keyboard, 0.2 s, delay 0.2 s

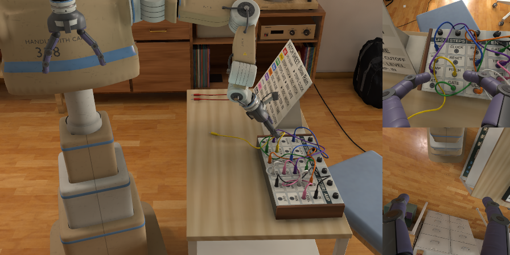R -317 493 1021, 0 100 0, 96 0 28, 126, tips 0 -74 146, 0 74 147. L 280 852 1227, 60 78 16, 18 6 -98, 51, tips 0 35 132, 0 -33 132. Base. Camera 1732, -1 57 82, 100 2 0

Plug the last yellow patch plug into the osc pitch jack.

R> w1 L> a42 r9 w33 i1 e6 j10 x1
